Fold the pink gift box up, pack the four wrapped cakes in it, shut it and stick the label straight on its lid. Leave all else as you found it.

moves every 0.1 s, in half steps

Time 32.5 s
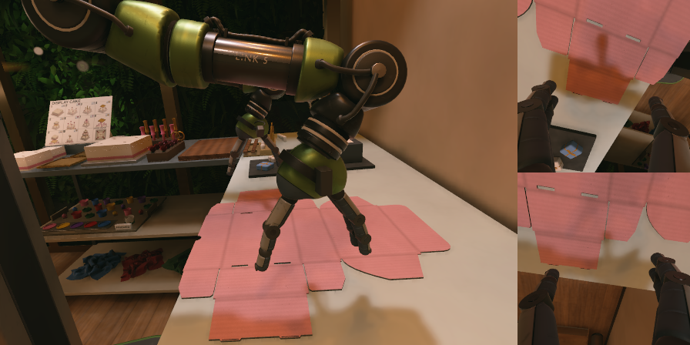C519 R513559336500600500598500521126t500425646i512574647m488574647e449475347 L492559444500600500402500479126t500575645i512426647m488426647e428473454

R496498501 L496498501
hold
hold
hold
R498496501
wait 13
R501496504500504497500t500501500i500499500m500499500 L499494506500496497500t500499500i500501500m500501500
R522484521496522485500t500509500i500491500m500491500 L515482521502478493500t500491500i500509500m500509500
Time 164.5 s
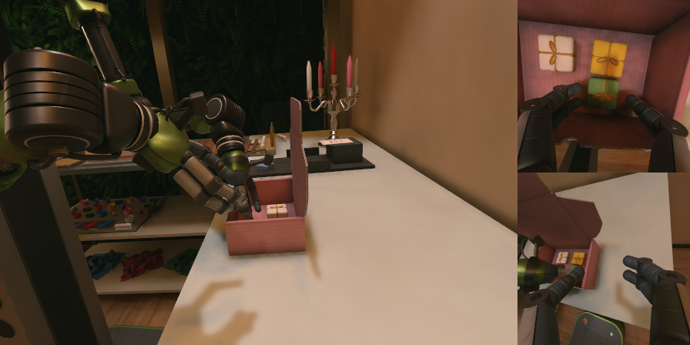C519 R485538350565570530519523405054t500464645i512535646m488535647e376519356 L489571393521598500498500400062t500540645i512461647m488461646e404516457

L488406502m500498500
L487406503t500501500
L486418509t500501500i500498500
L485438533500498500500
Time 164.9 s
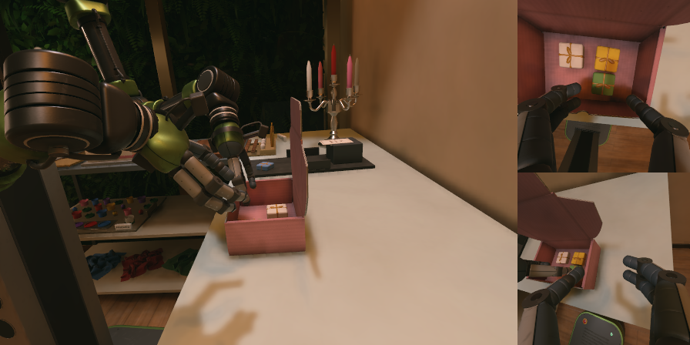C519 R485538350565570530519523405054t500464645i512535646m488535647e376519356 L487556394521598499498500400064t500541645i512460646m488460646e404516457

L484458565500496500500t500501500m500499500
L478472611500490500500t500501500
L471480648500486500500m500499500
L467484677500482500500t500501500
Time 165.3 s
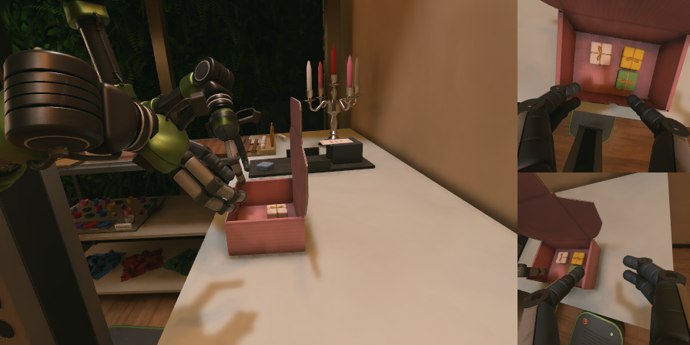C519 R485538350564570530519523405054t500464645i512535646m488535646e376519356 L484551412521598500504499400066t500542645i512459646m488459646e397519463

L464486690501480502500
L466490688503478500500
L472494678503474500500
L488498665503468500500
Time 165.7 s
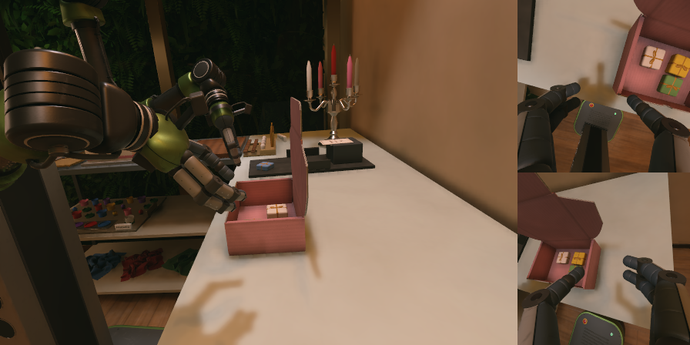C519 R484538351565570530519523405054t500464645i512535646m488535646e377519356 L479549443521598503517499401066t500542645i512459646m488459646e384520471

L509500656504460502500
L532502652505450503500
L552502651508442504500
L565504651508438504500
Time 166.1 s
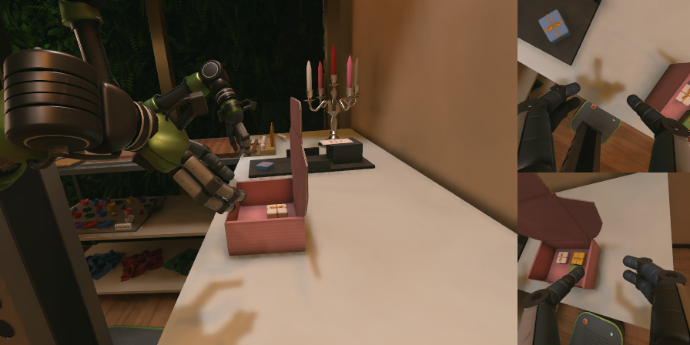C519 R485538351565570530519523405054t500464645i512535646m488535646e377519356 L484550469517598511544502410066t500543645i512459646m488459646e383520471

L570508652508436504500
L567518652508438504500
L561530647508440504500
L552552639507446502500
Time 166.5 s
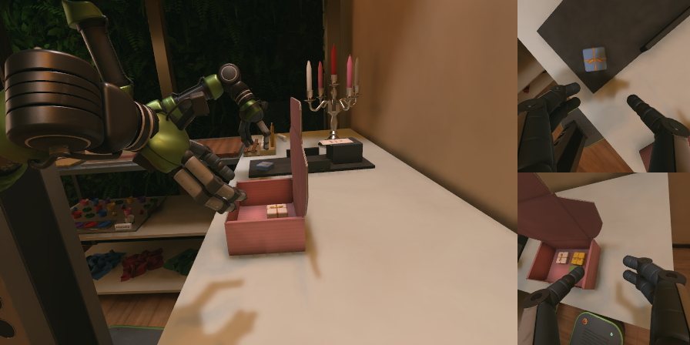C519 R485538351564570530519523405054t500464645i512535646m488535646e377519356 L494553494509598519572507431066t500543645i512459646m488459646e394519474

L543566622507454502500
L529554582506470501500
L514530543
L504510515502494499500
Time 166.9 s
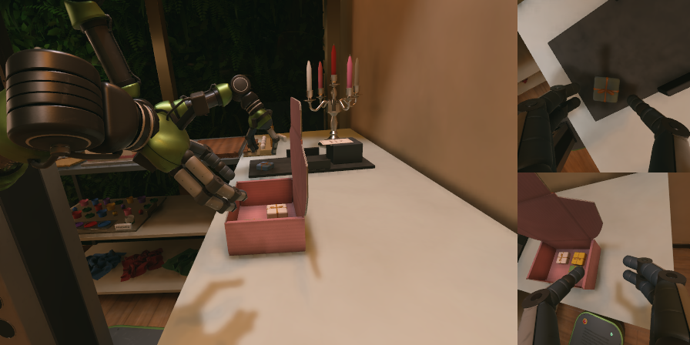C519 R485538351564570530519523405054t500464645i512535646m488535647e376519356 L499561507504598522583509444066t500543645i512459646m488459646e401518477

hold
hold
hold
L500516497
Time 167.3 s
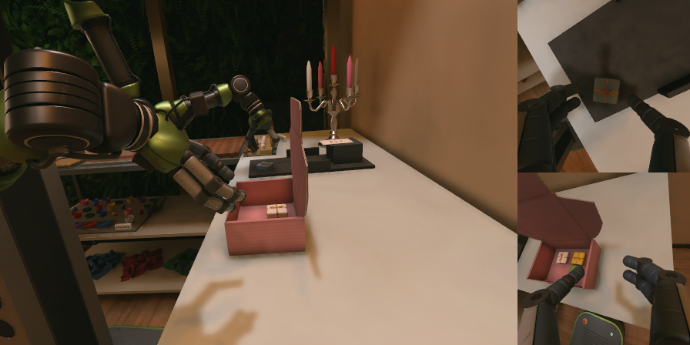C519 R485538351565570530519523405054t500464645i512535646m488535646e376519356 L499562507505597522583508445066t500543645i512459646m488459646e401518477

L499532496
L496546495
L497550497
L497550497
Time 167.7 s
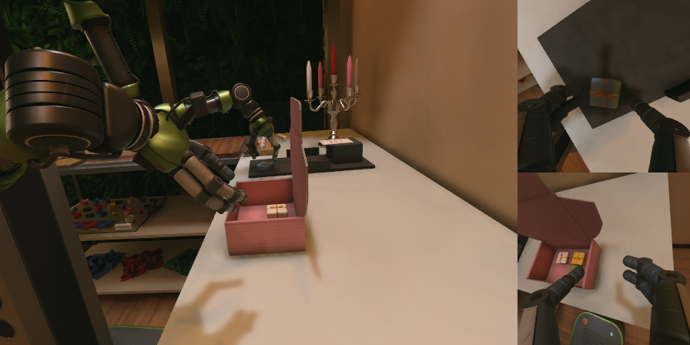C519 R485538351564570530519523405054t500464645i512535646m488535646e376519356 L499569506504598522583509445066t500543645i512459646m488459646e400518477

L497546500
L497540500
L497530500
L497518500
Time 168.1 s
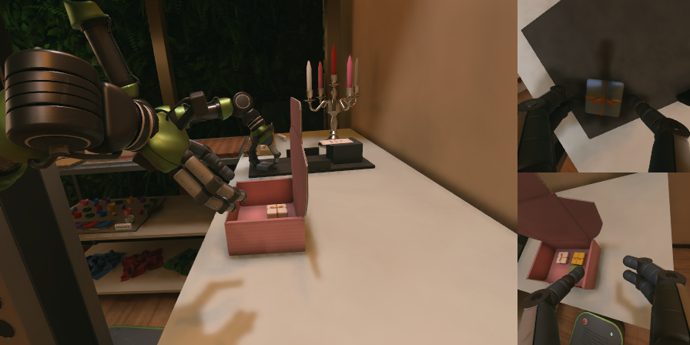C519 R485538351564570530519523405054t500464645i512535646m488535646e376519356 L499576506504598522583509445066t500543645i512459646m488459646e400518477

hold
hold
Lt500496500i500504500m500504500
Lt500495500i500505500m500505500
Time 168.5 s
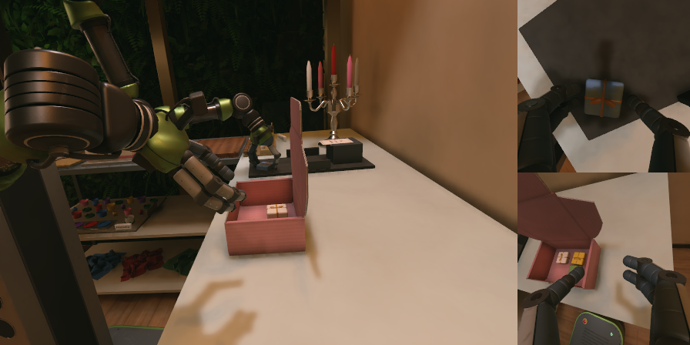C519 R485538351565570530519523405054t500464645i512535646m488535647e376519356 L499576506505597522583508445064t500542645i512460646m488460646e400518477

Lm500505500
Lt500495500i500505500m500505500
L496502501t500495500i500505500m500505500
Lt500495500i500505500m500505500
